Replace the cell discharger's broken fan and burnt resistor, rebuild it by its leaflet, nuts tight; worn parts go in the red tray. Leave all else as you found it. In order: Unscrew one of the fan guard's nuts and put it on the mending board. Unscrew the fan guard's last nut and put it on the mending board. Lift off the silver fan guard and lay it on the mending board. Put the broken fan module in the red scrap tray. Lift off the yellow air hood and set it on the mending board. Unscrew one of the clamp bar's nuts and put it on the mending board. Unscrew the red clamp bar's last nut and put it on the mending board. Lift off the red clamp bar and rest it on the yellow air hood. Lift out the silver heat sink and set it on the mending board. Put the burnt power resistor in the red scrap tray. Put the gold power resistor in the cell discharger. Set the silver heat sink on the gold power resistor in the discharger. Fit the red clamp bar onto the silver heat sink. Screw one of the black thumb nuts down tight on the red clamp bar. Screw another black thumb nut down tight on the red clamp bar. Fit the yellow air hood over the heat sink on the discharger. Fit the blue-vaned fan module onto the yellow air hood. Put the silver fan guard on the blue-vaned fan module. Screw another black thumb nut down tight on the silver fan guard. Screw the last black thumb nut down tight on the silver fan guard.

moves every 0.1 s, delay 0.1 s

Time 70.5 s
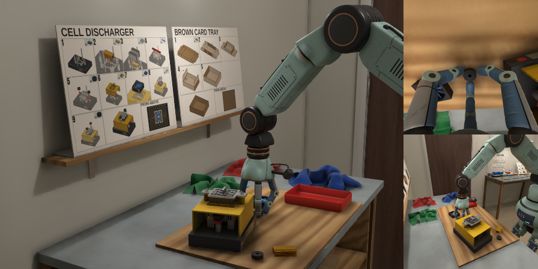C511 R536615570500600500409500458031t500476646i520511646m480511646e583495521

R491460489500511500500t500503500i497499500m503499500
R488455485500515500500t500503499i496498498m504497498
R486454482500518499500t500501501i500500501m500500501
R483455478500520499500t500503499i496497498m505497498
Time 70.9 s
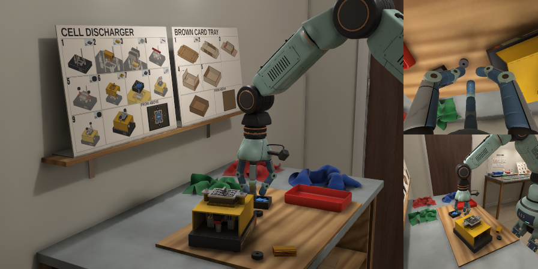C511 R533600566500600500404500471023t500480646i517510645m483510646e586489516

R480461473500521500500t500498501i502501501m498501501
R475471468500521500500t500499501i501501501
R472481463499521500500
R471491462499520500500
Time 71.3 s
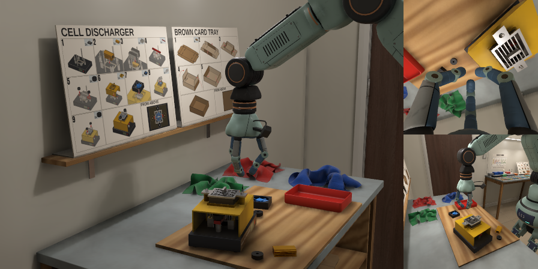C511 R524583554500600501400500502022t500480646i516509646m484509646e587482507

R473497465500517500500
R480501473500512500500
R487501482499508500500
R493500491
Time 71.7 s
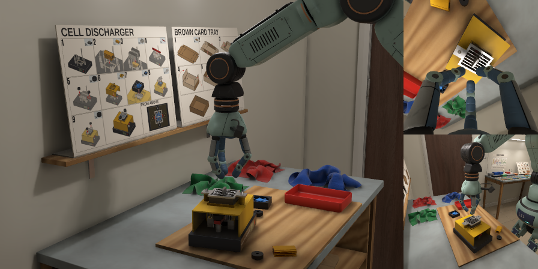C511 R512581538500600501404500528024t500480647i517510646m483510646e582483501

R498500498
hold
hold
R500508500
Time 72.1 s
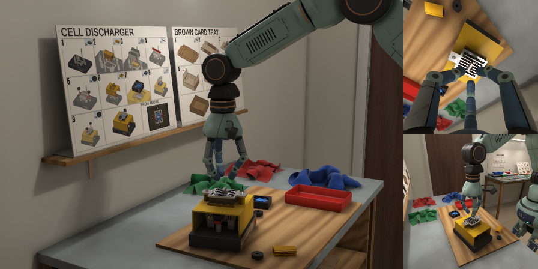C511 R511581537500600500405500530024t500480647i517510646m483510646e582483501

R500516500500499500500
R500518500
R501514500t500506499i496497500m504498500
R501509500
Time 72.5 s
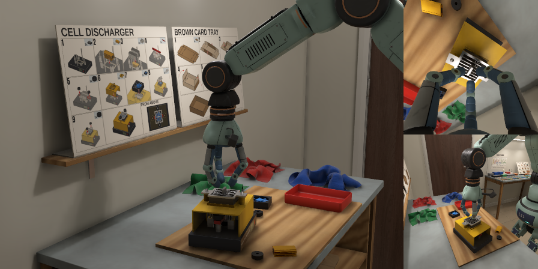C511 R511586537500600500404500529024t500480647i517510646m483510646e580485501

R500504500t500505500i496497500
R500502500t500504500i496497500m504498500
R500501500t500504500i496497500m504498500
R500501500t500505500i500500499m504498500
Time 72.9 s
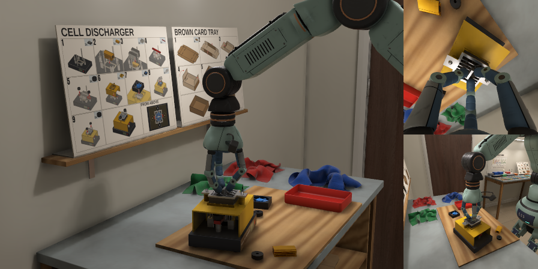C511 R511589537500600500404500529013t500487646i513507647m487508646e580485502

R500501500t500501500i498499499m501499500
Rt500506497i491494495m507495496
R500502500t500511493i484490491m513491491
Rt500516490i481488487m518488487
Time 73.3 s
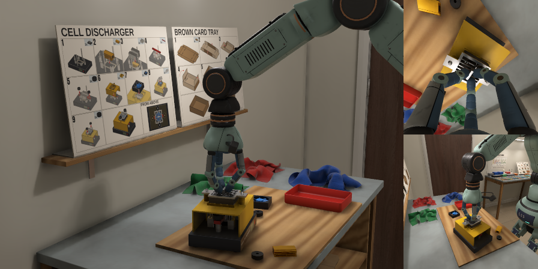C511 R511589537500600500404500529007t500488647i509507645m491507646e580486502

Ri487489490m514489490
Rt500516491i489488491
Rm512489491
R500499500t500515492
R500493500
R500486501i490487492m511488491
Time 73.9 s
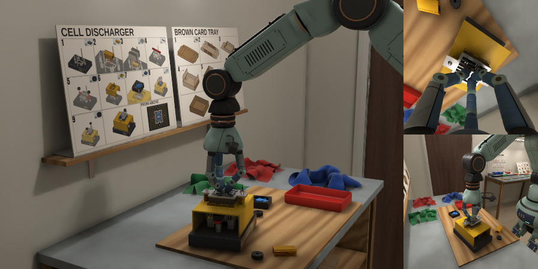C511 R512589537500600500404500529002t500489646i505506644m494506644e580485502

R503480503
R508478506
R518485514
R529495522t500516491i491487492
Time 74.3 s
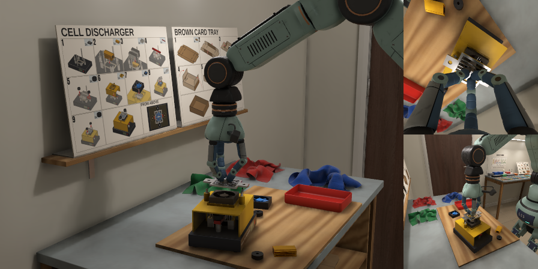C511 R514581539500600500404500529002t500489646i505505644m493505644e584481501

R537505529i491486492m510488492
R539513531
R539521531
R538527530
